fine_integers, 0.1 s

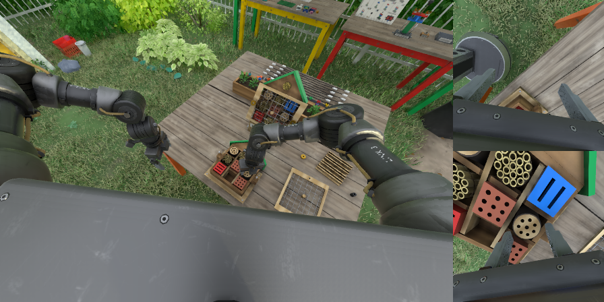R 409 -70 110, 0 0 -100, 28 -96 0, 57. L 391 325 230, 0 -1 -100, 100 7 0, 110. Base. Camera 115 8 848, 48 6 -88, 12 -99 0
40875,-6979,10972,-31079,-4521,-18,5674,39074,32543,23050,21435,22919,-64,11000,0,0,0

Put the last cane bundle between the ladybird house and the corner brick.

38831,-9836,14360,-31079,-4518,21,7174,39044,32535,23063,21436,22922,-53,11000,-7,0,4
